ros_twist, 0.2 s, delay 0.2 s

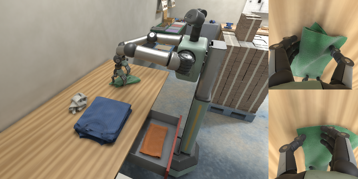R 647 -90 885, -16 -1 -99, -99 -2 16, 41, tips 0 -30 145, 23 28 146, 0 29 147, -23 28 146. L 613 100 881, -3 0 -100, 99 12 -3, 90, tips 0 56 144, 23 -52 147, 0 -52 147, -23 -51 147. Base. Camera 10 1190 1635, 32 -77 -55, -92 -40 3

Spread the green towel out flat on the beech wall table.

right_twist: {linear: {x: 0.000, y: 0.000, z: 0.000}, angular: {x: 0.00, y: 0.00, z: 0.00}}
right_gripper: {position: 0.042}
right_thumb: {thumb_x: 0.000, thumb_y: 0.000, thumb_z: 0.000}
right_index: {index_x: 0.000, index_y: 0.000, index_z: 0.000}
right_middle: {middle_x: 0.000, middle_y: 0.000, middle_z: 0.000}
right_ring: {ring_x: 0.000, ring_y: 0.000, ring_z: 0.000}
left_twist: {linear: {x: -0.014, y: -0.005, z: -0.002}, angular: {x: 0.00, y: 0.00, z: 0.00}}
left_gripper: {position: 0.100}
left_thumb: {thumb_x: 0.000, thumb_y: 0.000, thumb_z: -0.002}
left_index: {index_x: 0.000, index_y: -0.008, index_z: -0.003}
left_middle: {middle_x: 0.000, middle_y: -0.007, middle_z: -0.003}
left_ring: {ring_x: 0.000, ring_y: -0.007, ring_z: -0.003}
cmd_vel: {linear: {x: 0.000, y: 0.000}, angular: {z: 0.00}}
